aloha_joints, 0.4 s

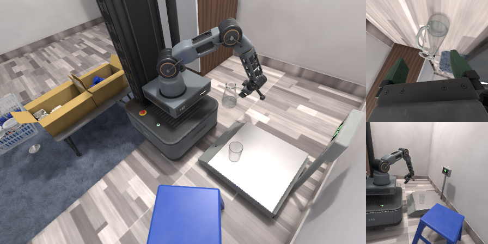R joints -46 61 92 56 48 -7, 306 415 260, -51 38 -77, -1 -90 -43, 94. Torso joints 8. Camera 742 -488 1044, -53 41 -74, 70 70 -11
[-0.806, 1.059, 1.608, 0.975, 0.835, -0.118, 1.00, 0.008]

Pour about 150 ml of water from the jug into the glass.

[-0.976, 1.193, 1.330, 0.646, 0.939, 0.170, 1.00, 0.008]
